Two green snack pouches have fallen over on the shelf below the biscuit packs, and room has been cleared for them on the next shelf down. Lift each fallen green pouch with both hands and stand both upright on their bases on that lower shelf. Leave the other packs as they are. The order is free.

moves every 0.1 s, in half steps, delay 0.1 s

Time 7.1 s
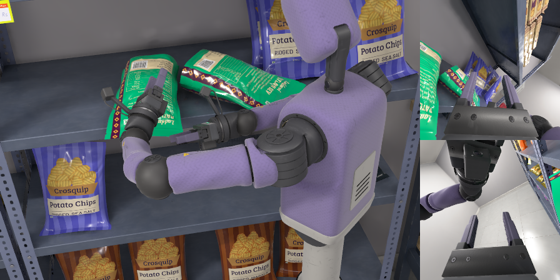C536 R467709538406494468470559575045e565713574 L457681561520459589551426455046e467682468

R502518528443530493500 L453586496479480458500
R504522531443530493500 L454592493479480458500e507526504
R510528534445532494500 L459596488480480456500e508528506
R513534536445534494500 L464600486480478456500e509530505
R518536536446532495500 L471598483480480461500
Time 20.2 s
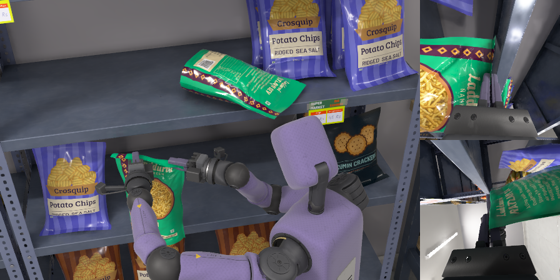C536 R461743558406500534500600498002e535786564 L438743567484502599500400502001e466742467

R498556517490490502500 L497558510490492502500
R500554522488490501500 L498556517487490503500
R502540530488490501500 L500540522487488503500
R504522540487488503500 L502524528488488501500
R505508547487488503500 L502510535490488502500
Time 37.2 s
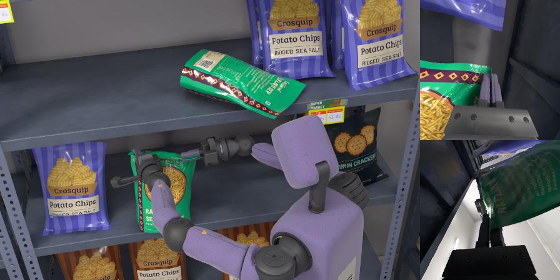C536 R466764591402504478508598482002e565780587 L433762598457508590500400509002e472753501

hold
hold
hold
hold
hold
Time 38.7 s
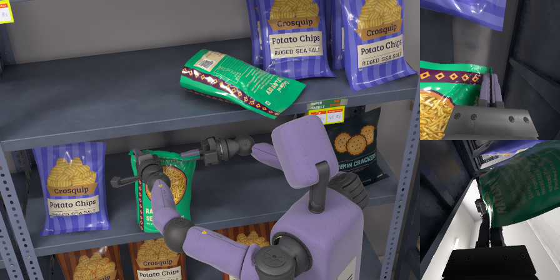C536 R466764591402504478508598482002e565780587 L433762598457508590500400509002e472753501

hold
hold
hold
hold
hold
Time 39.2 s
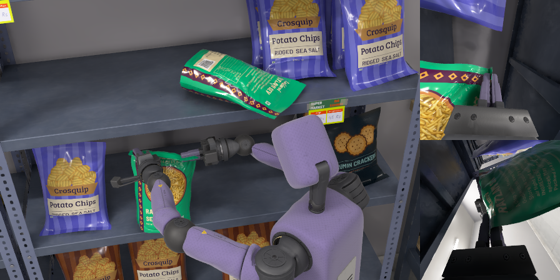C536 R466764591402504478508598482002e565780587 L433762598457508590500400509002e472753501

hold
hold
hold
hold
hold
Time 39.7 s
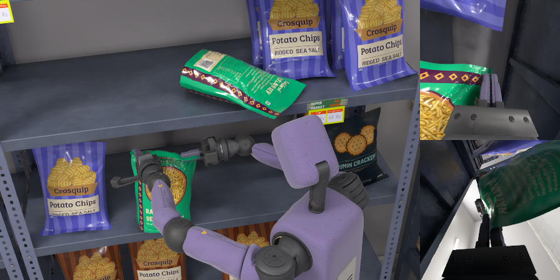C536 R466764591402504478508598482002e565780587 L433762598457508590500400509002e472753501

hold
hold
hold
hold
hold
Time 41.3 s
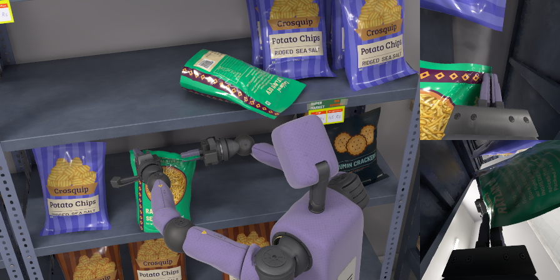C536 R466764591402504478508598482002e565780587 L433762598457508590500400509002e472753501

R502460496 L503472495
R503454499 L505466496500498500500
R503456504 L505466498
R504470511501504503500 L505476503502498501500
R503484517501508503500 L506488505502496501500
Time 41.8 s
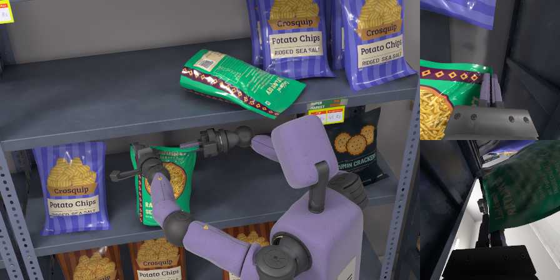C536 R466755592402504478508598482001e563775589 L433755598456508589500400509001e473747502

R501494525499508502500 L507494508501494498500
R501498530500508500500 L506496510501494498500
R501500525500508500500 L507500508500494500500
R502506519500508500500 L508508506500494500500
R501516512500506500500 L506518501
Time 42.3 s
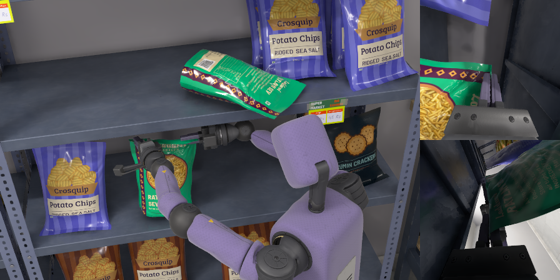C536 R466755600401503485506598481001e563774589 L433755602452509587499400509001e476747506

R502526505 L505526496502498501500
R501524498 L504526493
R500516496502502501500e495504497 L504520493
hold
hold
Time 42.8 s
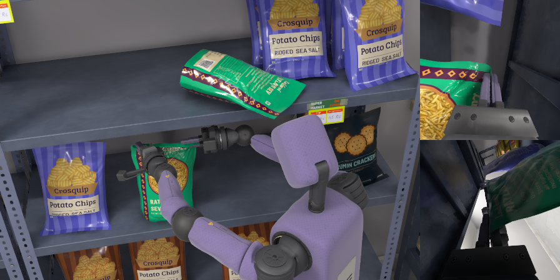C536 R466761602401503488505598481001e564777589 L433761603450508586499400509001e476752508

hold
L504500493
hold
hold
R502498492
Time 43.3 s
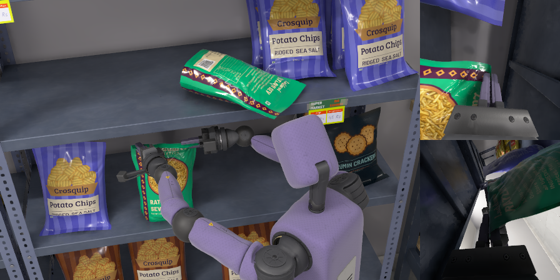C536 R466761602401503488505598482001e564777589 L434761603450508586499400509001e476753508

hold
hold
hold
hold
hold
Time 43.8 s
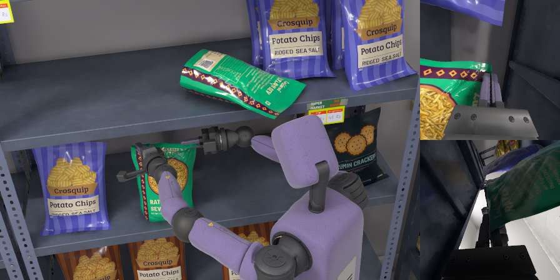C536 R466761602401503488505598482001e564777589 L434761603450508586499400509001e476753508

hold
hold
hold
hold
hold
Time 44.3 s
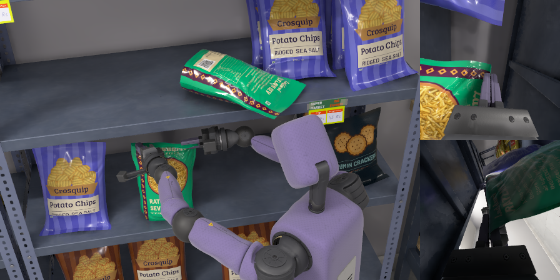C536 R466761602401503488505598482001e564777589 L434761603450508586499400508001e476753508

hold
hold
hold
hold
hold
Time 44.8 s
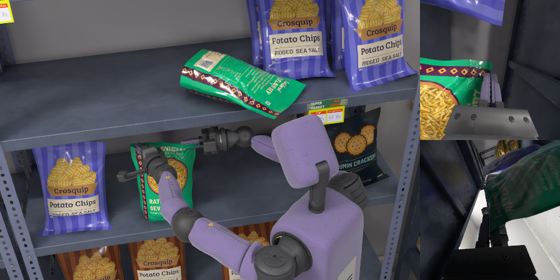C536 R466761602401503488505598482001e564777589 L434761603450508586499400508001e476753508

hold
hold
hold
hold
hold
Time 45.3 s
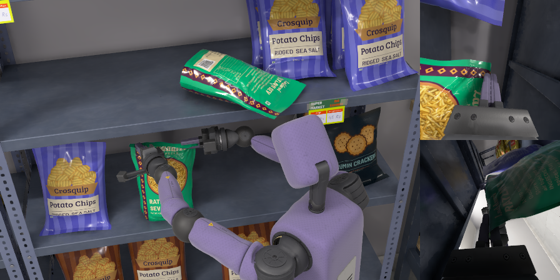C536 R466761602401503488505598482001e564777589 L434761603450508586499400508000e476753508

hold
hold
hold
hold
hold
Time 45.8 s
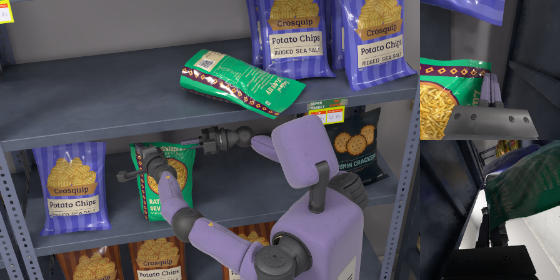C536 R466761602401503488505598482001e564777589 L434761603450508586499400508000e476753508

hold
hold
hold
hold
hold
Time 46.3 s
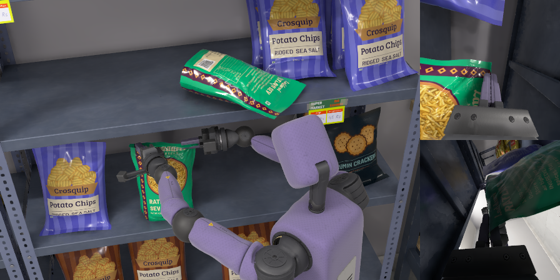C536 R466761602401503488505598482001e564777589 L434761603450508586499400508000e476753508

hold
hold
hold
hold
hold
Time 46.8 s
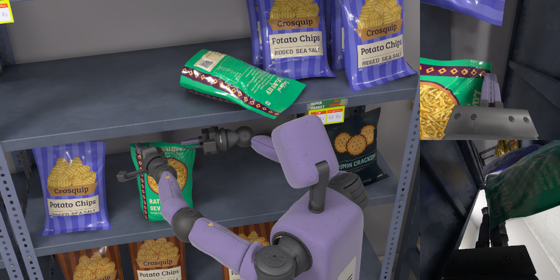C536 R466761602401503488505598482001e564777589 L434761603450508586499400508000e476753508

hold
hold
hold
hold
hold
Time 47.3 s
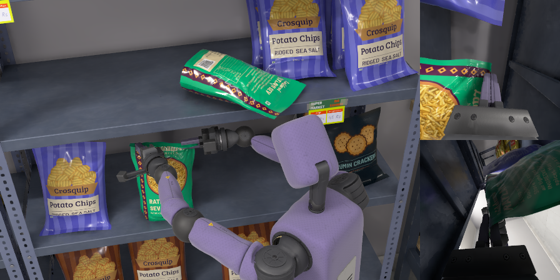C536 R466761602401503488505598481002e564777589 L434761603450508586499400508000e476753508

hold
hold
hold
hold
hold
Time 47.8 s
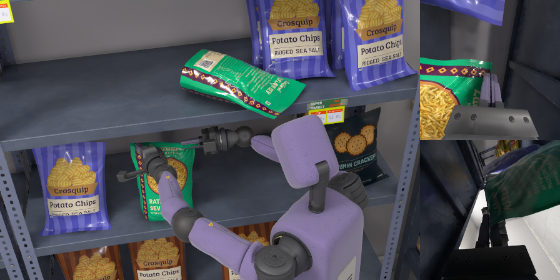C536 R466761602401503488505598481001e564777589 L434761603450508586499400508000e476753508

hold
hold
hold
L504496493500500500534
L504492493
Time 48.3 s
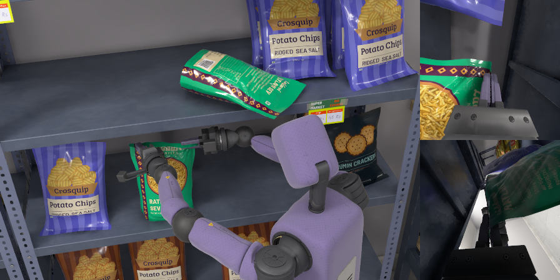C536 R466761602401503488505598481002e564777589 L434761603450508586499400508000e476752508

L507488490
L509486487
L511486479
L515488471
L521490459
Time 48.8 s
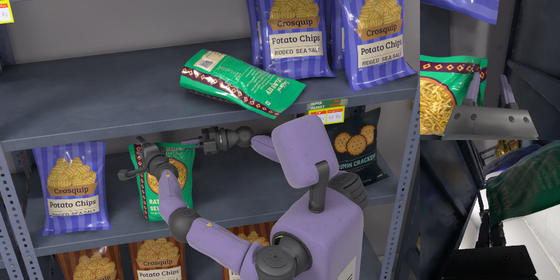C536 R466761602401503488505598481001e564777589 L435758601450508586499400509034e475750506

R501496494498500499500 L530492446
R500496496487500498500 L537492436e475484443
R502494496477502497500 L541492429
R502492496460502495500 L541492429
R501492498445502494500 L539492432
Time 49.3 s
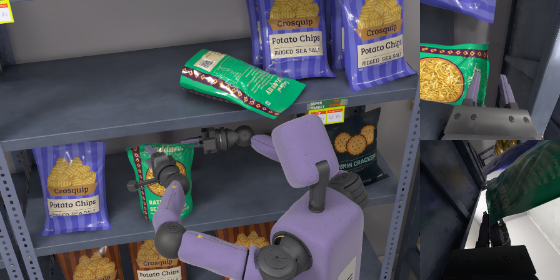C536 R466760602401503488507593464001e564776589 L445756583450508586499400508034e466746486

R501492503438502493500 L533494440
R501490503438502493500 L528496449
R501492503438502493500 L521496463
R503492504437502492500 L514496476
R502494505437502491500 L510498485
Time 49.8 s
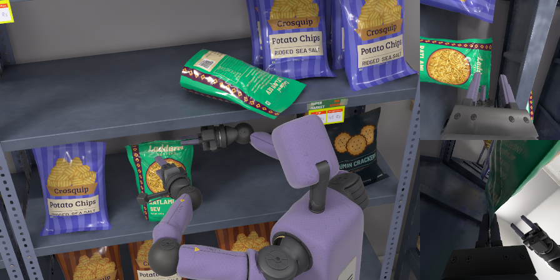C536 R465758603401503488511561421002e563774589 L452755572450508586499400508034e465745476

R502494505441502492500 L505498491
R502496501455502495500
R502496501468502497536
L504498497
R502498496496500500500
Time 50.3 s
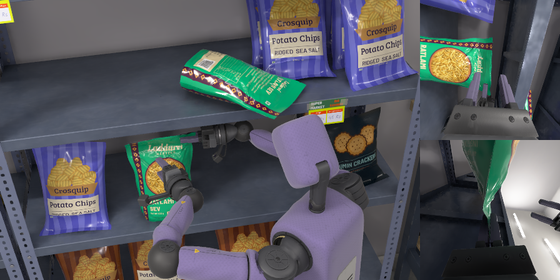C536 R465758605401503488512521403002e563773589 L452755571450508586499400508034e465745475

hold
hold
hold
hold
hold
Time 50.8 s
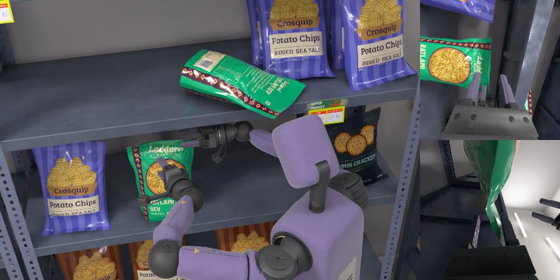C536 R465758605401503488512520403038e562773589 L453755571450508586499400508034e465745475

hold
hold
R504498497 L500498500
hold
R504498497
hold
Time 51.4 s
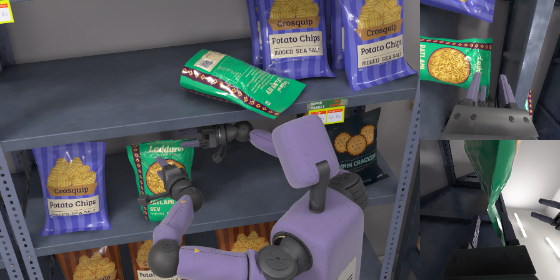C536 R465758605401503488512520403038e562773589 L452755571450508586499400508034e465745475

hold
hold
hold
hold
hold
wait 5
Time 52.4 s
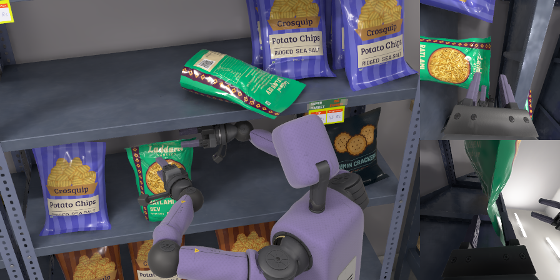C536 R465758606401503488512520403038e563773589 L452755571450508586499400508034e465745475

hold
hold
hold
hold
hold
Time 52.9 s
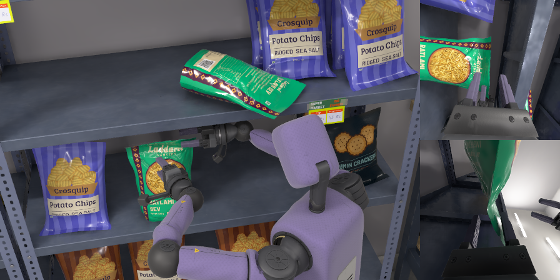C536 R465758606401503488512520403038e563773589 L452755571450508586499400508034e465745475

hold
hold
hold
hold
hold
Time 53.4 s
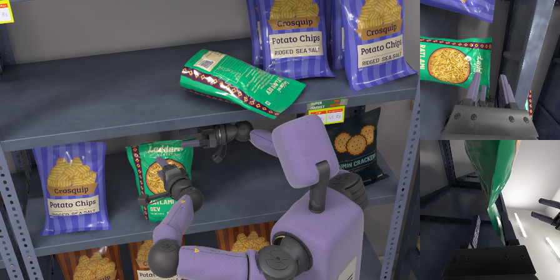C536 R465758606401503488512520403038e563773589 L452755571450508586499400508034e465745475

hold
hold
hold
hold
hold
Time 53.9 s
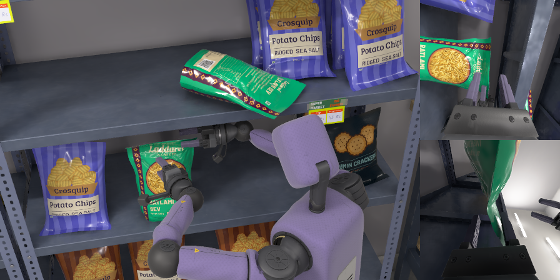C536 R465758606401503488512520403038e562773589 L452755571450508586499400508034e465745475

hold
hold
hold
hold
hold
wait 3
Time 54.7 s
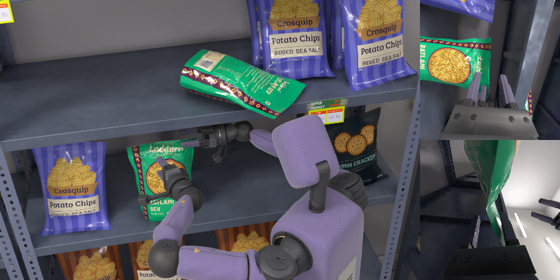C536 R465758606401503488512520403038e562773589 L452755571450508586499400508034e465745475

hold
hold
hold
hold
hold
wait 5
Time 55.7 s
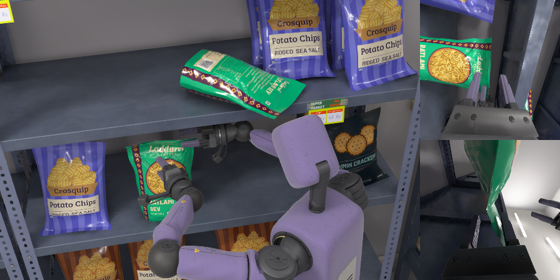C536 R465758606401503488512520403038e562773589 L452755571450508586499400508034e465745475

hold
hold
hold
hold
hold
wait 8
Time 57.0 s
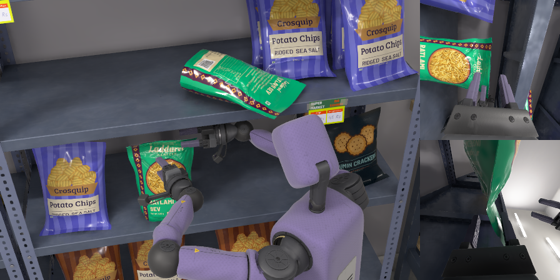C536 R465758606401503488512520403038e562773589 L452755571450508586499400508034e465745475

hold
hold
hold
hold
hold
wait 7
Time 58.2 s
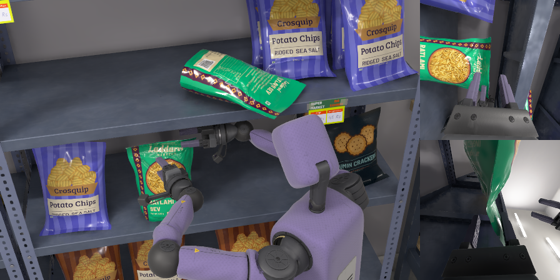C536 R465758606401503488512520403038e563773589 L452755571450508586499400508034e465745475

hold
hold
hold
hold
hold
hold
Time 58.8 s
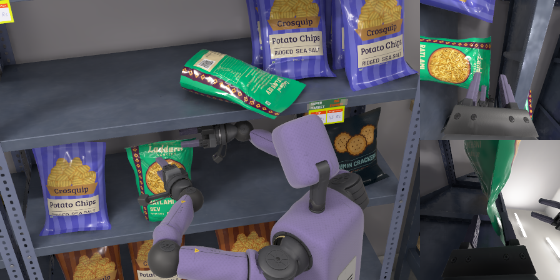C536 R465758606401503488512520403038e562773589 L452755571450508586499400508034e465745475

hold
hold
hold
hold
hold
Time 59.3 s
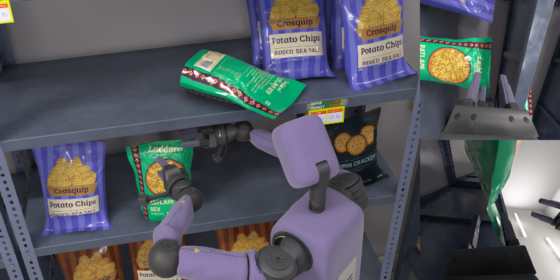C536 R465758606401503488512520403038e563773589 L452755571450508586499400508034e465745475

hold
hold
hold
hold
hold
